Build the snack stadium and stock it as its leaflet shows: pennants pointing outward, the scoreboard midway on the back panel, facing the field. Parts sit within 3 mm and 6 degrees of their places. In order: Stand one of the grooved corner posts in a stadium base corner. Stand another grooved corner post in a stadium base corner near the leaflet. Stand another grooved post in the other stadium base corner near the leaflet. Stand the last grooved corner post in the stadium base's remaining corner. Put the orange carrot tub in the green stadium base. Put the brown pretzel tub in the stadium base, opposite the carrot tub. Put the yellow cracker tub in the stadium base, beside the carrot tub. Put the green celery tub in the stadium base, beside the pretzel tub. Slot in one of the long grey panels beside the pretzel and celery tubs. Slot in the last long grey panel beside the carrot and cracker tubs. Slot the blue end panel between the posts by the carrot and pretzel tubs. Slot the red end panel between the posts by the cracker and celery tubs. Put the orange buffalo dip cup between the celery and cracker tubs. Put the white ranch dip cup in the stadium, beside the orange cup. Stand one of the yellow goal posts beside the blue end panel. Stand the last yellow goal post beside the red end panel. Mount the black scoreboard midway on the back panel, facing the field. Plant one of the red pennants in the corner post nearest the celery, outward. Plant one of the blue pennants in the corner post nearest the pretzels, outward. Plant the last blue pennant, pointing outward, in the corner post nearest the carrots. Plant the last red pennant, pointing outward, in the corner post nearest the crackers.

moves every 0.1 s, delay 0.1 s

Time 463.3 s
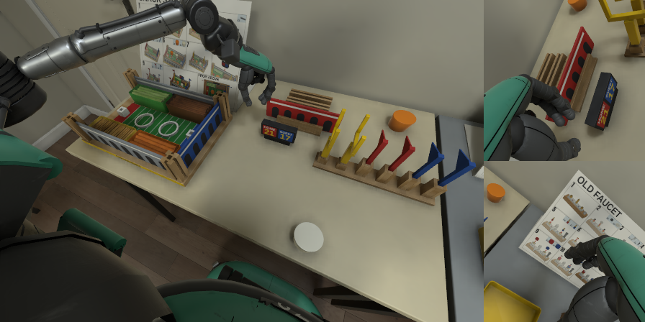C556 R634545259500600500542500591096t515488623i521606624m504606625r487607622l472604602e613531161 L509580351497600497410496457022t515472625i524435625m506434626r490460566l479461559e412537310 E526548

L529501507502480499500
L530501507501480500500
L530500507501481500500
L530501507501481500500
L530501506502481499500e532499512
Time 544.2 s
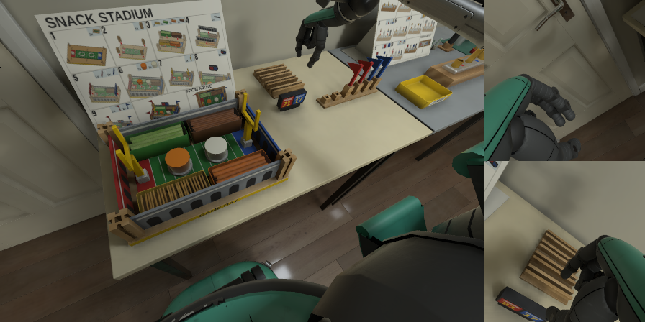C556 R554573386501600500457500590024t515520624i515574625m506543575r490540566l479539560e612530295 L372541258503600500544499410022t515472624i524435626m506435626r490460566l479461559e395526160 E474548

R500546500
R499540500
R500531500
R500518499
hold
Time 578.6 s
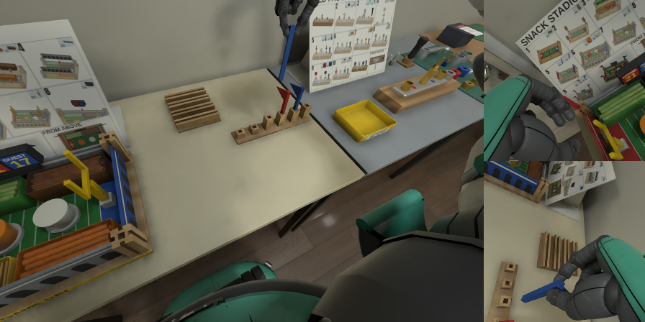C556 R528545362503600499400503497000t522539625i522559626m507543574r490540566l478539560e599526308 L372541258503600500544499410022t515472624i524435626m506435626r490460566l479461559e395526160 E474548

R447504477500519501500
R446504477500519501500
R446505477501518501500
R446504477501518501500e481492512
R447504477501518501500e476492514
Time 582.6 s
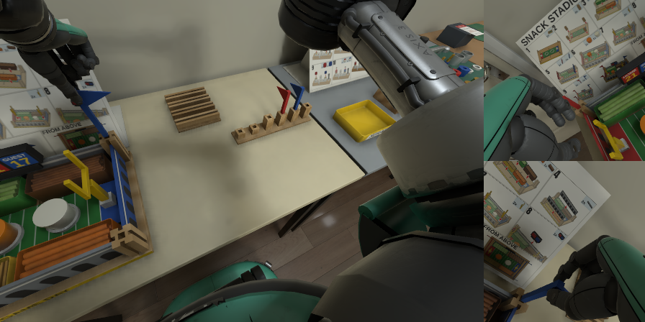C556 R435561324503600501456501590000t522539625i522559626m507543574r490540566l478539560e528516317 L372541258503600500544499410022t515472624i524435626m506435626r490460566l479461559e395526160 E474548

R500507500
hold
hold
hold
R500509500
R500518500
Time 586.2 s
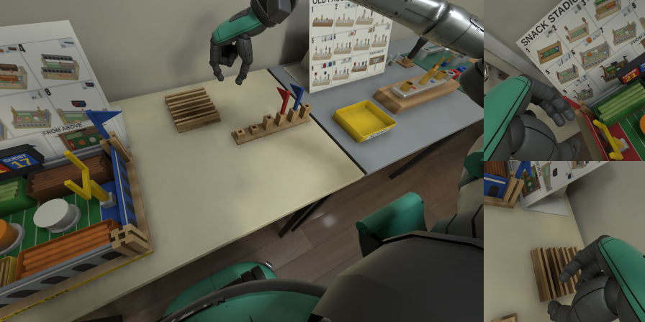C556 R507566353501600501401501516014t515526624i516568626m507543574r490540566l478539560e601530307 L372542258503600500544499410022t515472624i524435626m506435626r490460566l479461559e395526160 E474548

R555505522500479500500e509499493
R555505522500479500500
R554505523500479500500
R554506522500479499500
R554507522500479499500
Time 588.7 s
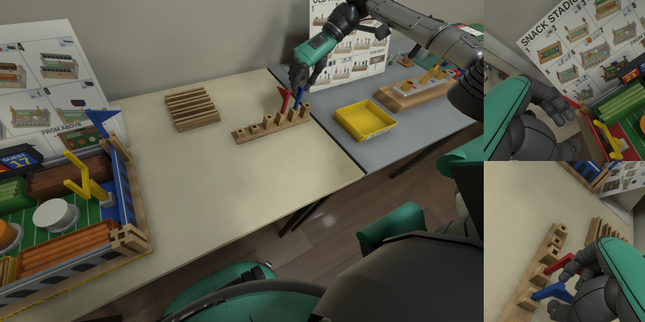C556 R553585372501600499410500456010t518529625i517564625m507543574r490540566l478539560e598534309 L372541258503600500544499410022t515472624i524435626m506435626r490460566l479461559e395526160 E474548

Rt501505500i502497500
Rt501507500i502496500
Rt501507499i502496499
Rt501505499i502496499
Rt500503500i501495499
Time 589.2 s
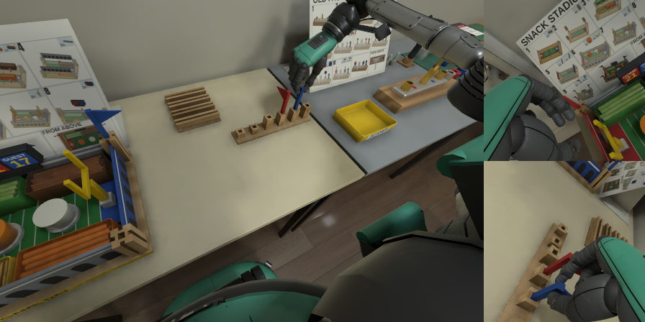C556 R553585372501600499410500456000t520537625i520560625m507543574r490540566l478539560e598534309 L372541258503600500544499410022t515472624i524435626m506435626r490460566l479461559e395526160 E474548

Rt500503500i501497500
Rt500506499i501497500
Rt501508498i501496499
Rt502508498
R501499500t502508498
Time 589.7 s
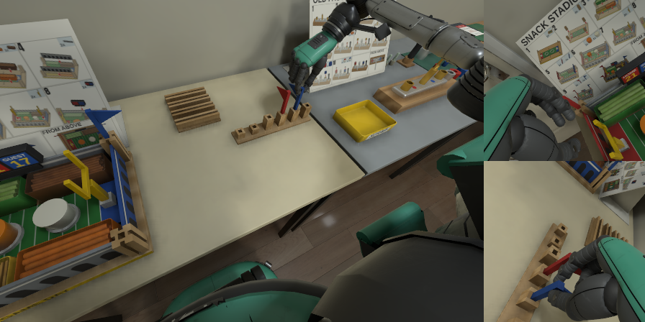C556 R553585372501600499410500456000t520539625i522560626m507543574r490540566l478539560e598534309 L372541258503600500544499410022t515472624i524435626m506435626r490460566l479461559e395526160 E474548

R501492500
R500483500
R500476500
R500474499
R500474500
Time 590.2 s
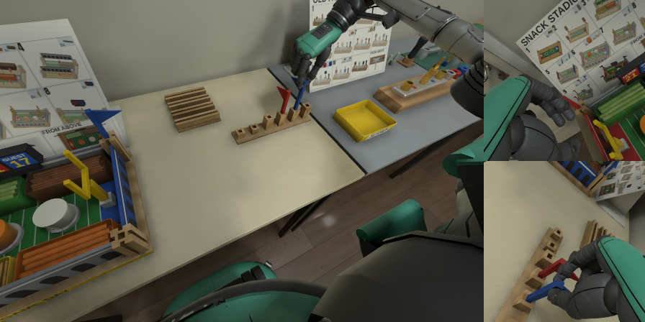C556 R553576372501600499410500456000t521540625i522560626m507543574r490540566l478539560e598532309 L372541258503600500544499410022t515472624i524435626m506435626r490460566l479461559e395526160 E474548

R500475500
R500477500
R500480500
R500488500
hold
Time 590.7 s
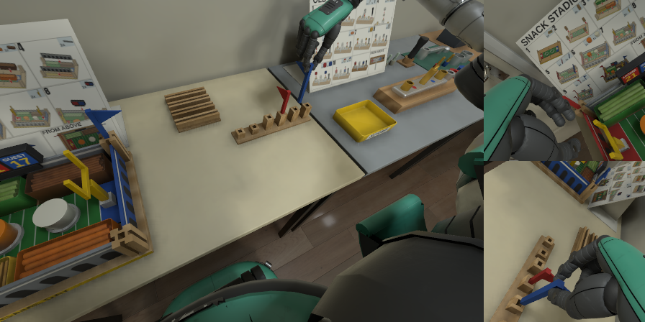C556 R553566372501600499410500456000t521540625i522560626m507543574r490540566l478539560e597530309 L372541258503600500544499410022t515472624i524435626m506435626r490460566l479461559e395526160 E474548

hold
hold
B496501500
B485505500
B470511500
B457516500
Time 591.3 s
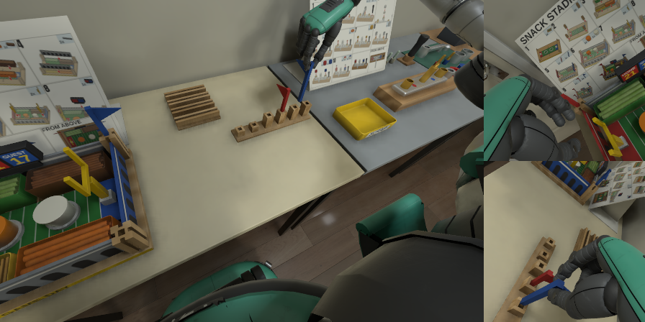C556 R553567371501600498410500456000t521540625i522560626m507543574r490540566l478539560e597530307 L372541258503600499544498410022t515472624i524435626m506435626r490460566l479461559e395525157 E474548

B451518500
R500496495 B453517500
B463514500
B478509500
hold
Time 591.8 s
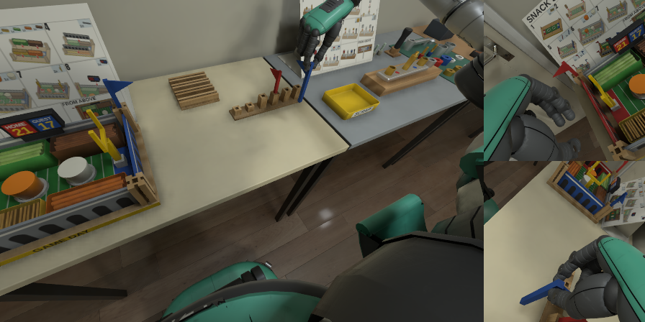C555 R553565372501600500410500456000t521540625i522560626m507543574r490540566l478539560e597530313 L372541258503600501544500410022t515472624i524435626m506435626r490460566l479461559e394526163 E474548

hold
hold
hold
hold
hold
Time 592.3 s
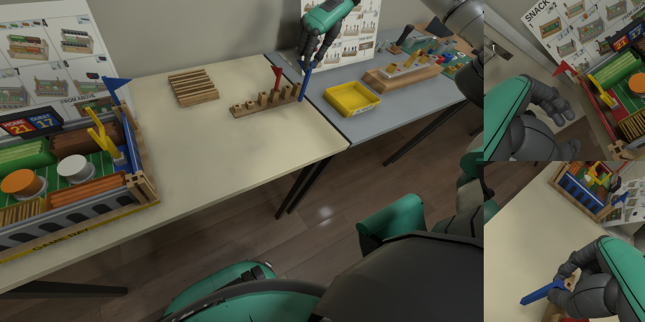C556 R553566372501600499410500456000t521540625i522560626m507543574r490540566l478539560e597530309 L372541258503600500544499410022t515472624i524435626m506435626r490460566l479461559e395526160 E474548

hold
hold
hold
hold
R490498491500505500500
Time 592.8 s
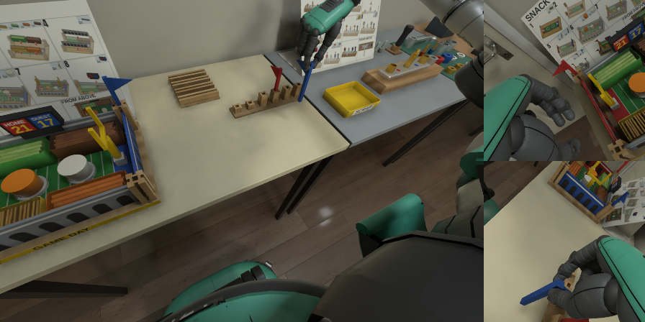C556 R553566372501600499410500456000t521540625i522560626m507543574r490540566l478539560e597530309 L372541258503600500544499410022t515472624i524435626m506435626r490460566l479461559e395526159 E474548

R479496483500510500500
R468494474500515500500
R462493469500518500500
R458494466500520501500
R457493465500520501500
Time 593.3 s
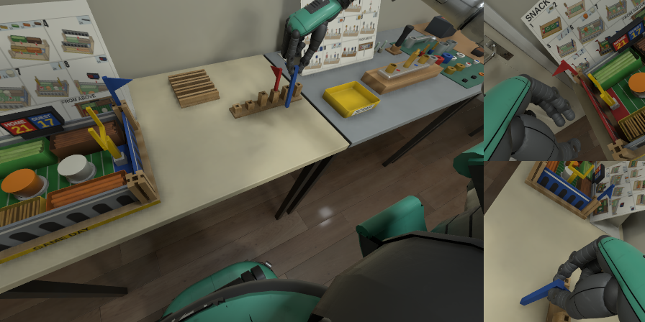C556 R537564359501600499402501480000t521540625i522560626m507543574r490540566l478539560e606530302 L372541258503600500544499410022t515472624i524435626m506435626r490460566l479461559e395526160 E474548

R457493465500520501500
R456493465500520501500
R456493465500521501500
R457493465500521501500
R457493465500520501500e494494507
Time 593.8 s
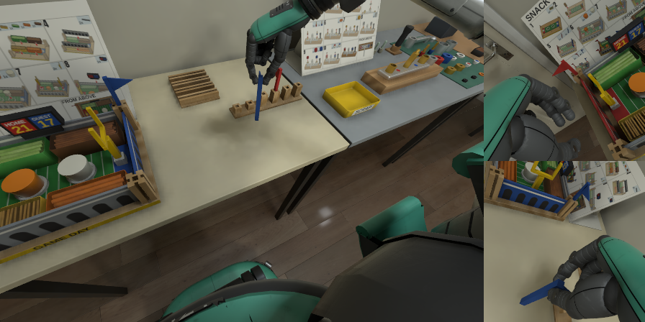C556 R515560342501600500401501517000t521540625i522560626m507543574r490540566l478539560e608529299 L372541258503600500544499410022t515472624i524435626m506435626r490460566l479461559e395526160 E474548

R457493465500520500500
R457493465500520500500
R457494465500521500500
R457494465500521501500
R457493466500521501500
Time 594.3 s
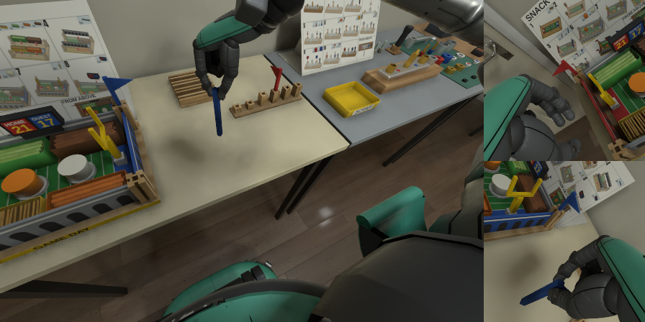C556 R493557324501600500413501550000t521540625i522560626m507543574r490540566l478539560e597526310 L372541258503600500544499410022t515472624i524435626m506435626r490460566l479461559e395526160 E474548

R457493466500520500500e446482529
R457493466500520500500
R457494465500521500500
R457494465500521500500
R457494466500520500500
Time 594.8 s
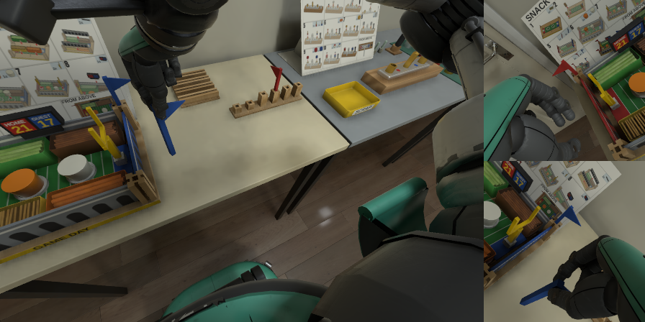C556 R473554309501600500434500575000t521540625i522560626m507543574r490540566l478539560e572518320 L372541258503600500544499410022t515472624i524435626m506435626r490460566l479461559e395526160 E474548

R460495468500519500500e428478496
R470503475500515500500
R482511484500509500500
R492510493
hold
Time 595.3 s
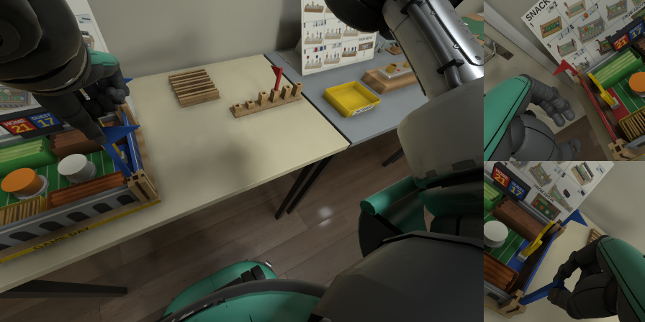C556 R457555296501600500455500589000t521540625i522560626m507543574r490540566l478539560e540511320 L372541258503600500544499410022t515472624i524435626m506435626r490460566l479461559e395526160 E474548

hold
R501500500
R500501500501501500500
R501505502503505501500
R503508503505508501500
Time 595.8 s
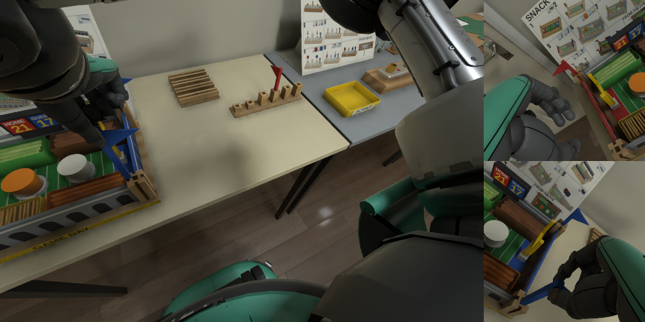C556 R457556297500600502457499590000t521540625i522560626m507543574r490540566l478539560e539511319 L372541258503600500544499410022t515472624i524435626m506435626r490460566l479461559e395526160 E474548

R503509502504506501500
R501507501
R500505500
hold
hold
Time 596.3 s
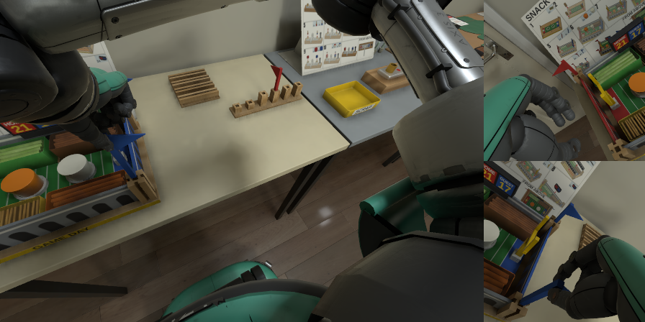C556 R458559297500600505462495593000t521540625i522560626m507543574r490540566l478539560e538512319 L372541258503600500544499410022t515472624i524435626m506435626r490460566l479461559e395526160 E474548

hold
R501502499
R501504499
R501506500
R500506500
R500504500
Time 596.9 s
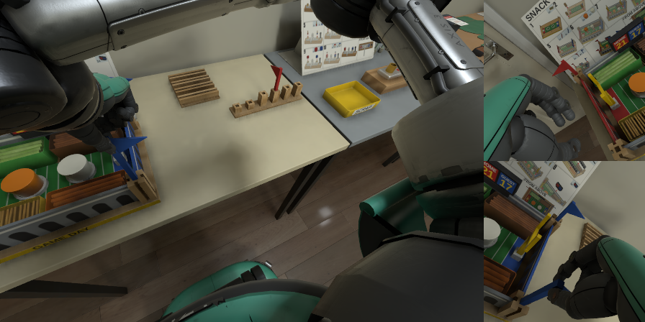C556 R458561297500600505462495592000t521540625i522560626m507543574r490540566l478539560e538512319 L372541258503600500544499410022t515472624i524435626m506435626r490460566l479461559e395526160 E474548

hold
hold
R501509500
R500519500
R500524500
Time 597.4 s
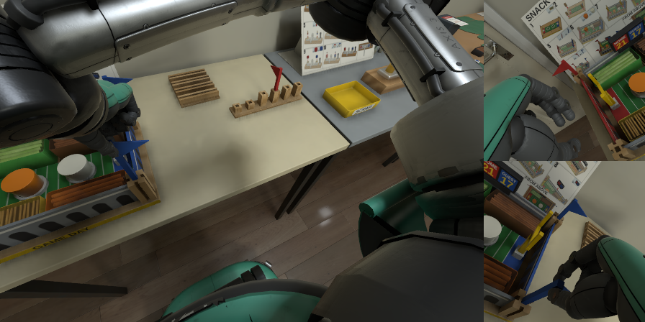C556 R458566297500600505462495593000t521540625i522560626m507543574r490540566l478539560e538515320 L372541258503600500544499410022t515472624i524435626m506435626r490460566l479461559e395526160 E474548

R500521500
R500513499
hold
hold
hold
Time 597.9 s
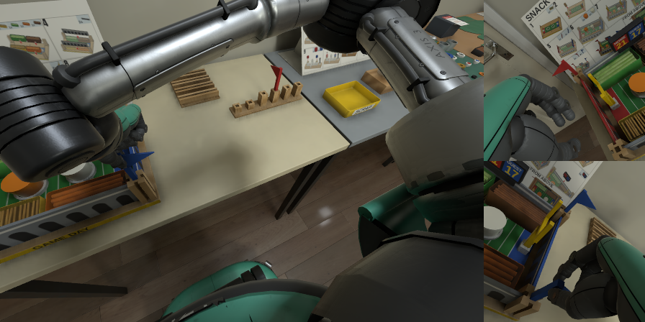C556 R458572297500600505462495592000t521540625i522560626m507543574r490540566l478539560e537518320 L372541258503600500544499410022t515472624i524435626m506435626r490460566l479461559e395526160 E474548

Rt499499500i500496499
R500501501i500499500
Rt500499500i500501500
R500500500i500502500
R500498500t501499500i500503500
R500495500t500498500i500503500
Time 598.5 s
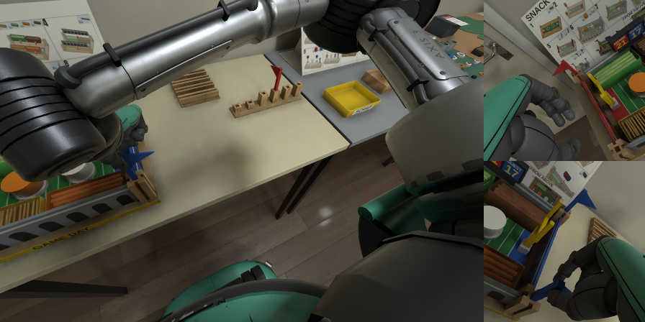C556 R458572297500600505462495592000t521538625i523562626m507543574r490540566l478539560e537518320 L372541258503600500544499410022t515472624i524435626m506435626r490460566l479461559e395526160 E474548

R501486500t499492500i499505500e502489498
R502475501t497489500i497508500e503486497
R506467506500503500500t496490500i496505500e508485498
R513467514499507500500t496494499i495501499e516480498
R523479528499512500500t497498499i496498499e528481499
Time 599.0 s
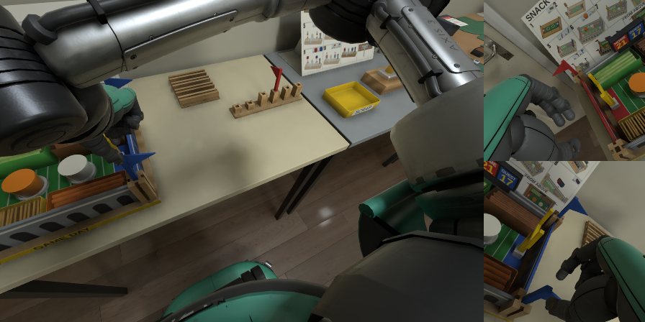C556 R459563298500600505464495593013t519528625i520570626m507543574r490540566l478539560e539513320 L372542258503600500544499410022t515472624i524435626m506435626r490460566l479461559e395526160 E474548

R532495538499517500500e535492502
R538504544500520500500t499500500e537503504
R538506544500520500500t499500500i499499500e536507503
R537505544500520500500e535506501
R537507543499520500500e533507499
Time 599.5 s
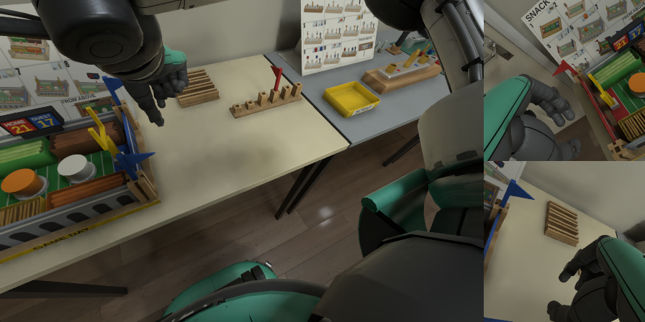C556 R476560319500600504495496600014t515526624i516568625m507543574r490540566l478539560e559511321 L372541258503600500544499410022t515472624i524435626m506435626r490460566l479461559e395526160 E474548

R537506544500520500500
R538506544500520500500
R538506544500520500500
R538506543499520500500
R537506544500520500500e520504495
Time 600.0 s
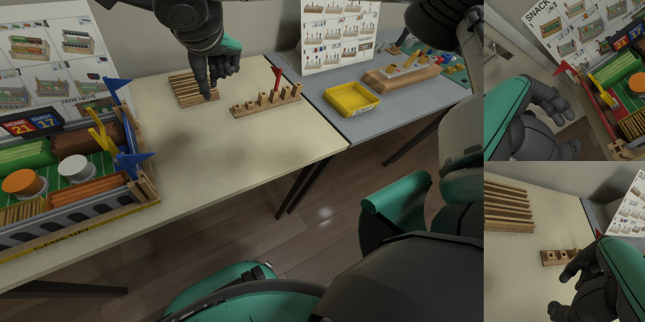C556 R494563339501600502526498596014t515526624i515567625m507543574r490540566l478539560e572515320 L372542258503600500544499410022t515472624i524435626m506435626r490460566l479461559e395526160 E474548

R537505544500520500500
R537505544500520500500
R538506543500520500500
R538506544500520500500
R538506544500520500500e502503500
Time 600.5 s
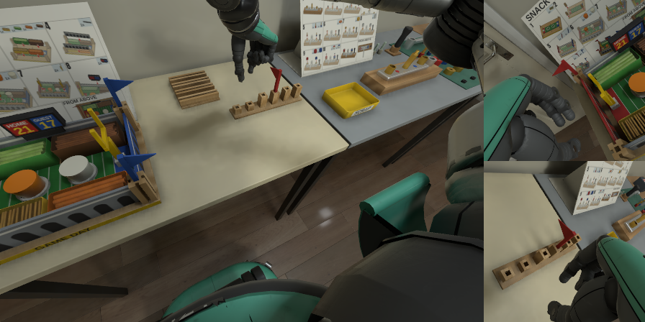C556 R515567363501600500561499579014t515526624i515567625m507543574r490540566l478539560e581520318 L372542258503600500544499410022t515472624i524435626m506435626r490460566l479461559e395526160 E474548

R537506544500520500500e498500501
R537505543500520500500
R536505543500520500500
R534508540500519500500
R524515529500513500500
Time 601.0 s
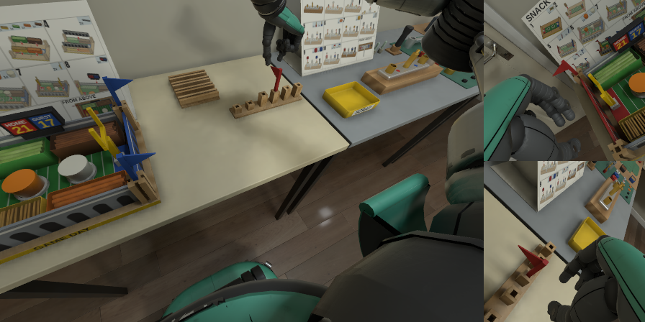C556 R533570383501600498583500555014t515526624i515567625m507543574r490540566l478539560e579520318 L372542258503600500544499410022t515472624i524435626m506435626r490460566l479461559e395526160 E474548

R512519516501507500500
R504515505
hold
hold
hold
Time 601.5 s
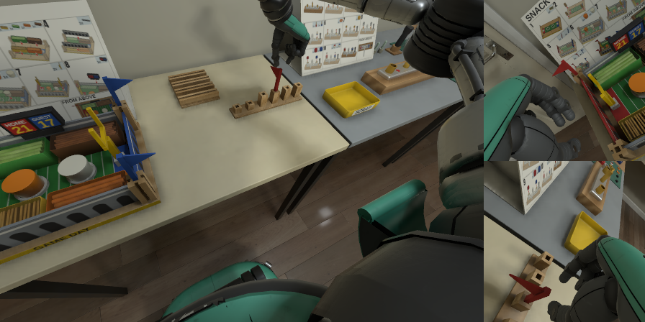C556 R540576391501600499590500544014t515526624i515567625m507543574r490540566l478539560e576523320 L372542258503600500544499410022t515472624i524435626m506435626r490460566l479461559e395526160 E474548

hold
hold
hold
R499499500
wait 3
R501509501499500499500
R501518501
